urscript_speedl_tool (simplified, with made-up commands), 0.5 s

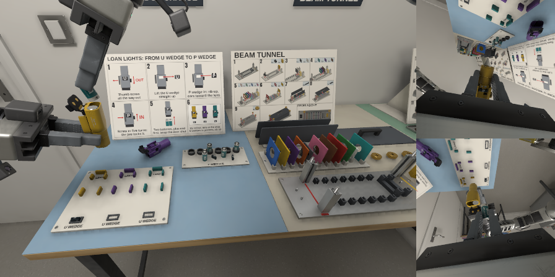R -177 83 262, -53 84 -16, 30 0 -95, 15. L -221 198 282, 87 35 34, -36 -2 93, 28. Base. Camera 396, 0 60 80, 100 0 0

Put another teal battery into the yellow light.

right: speedl(in_tool([0.001, 0.010, 0.028, 0.00, 0.00, 0.02]), a=5)
right: rq_move(255)
left: speedl(in_tool([0.000, 0.000, 0.000, 0.00, 0.00, 0.00]), a=5)
left: rq_move(255)
set_base([0.000, 0.000, 0.000])
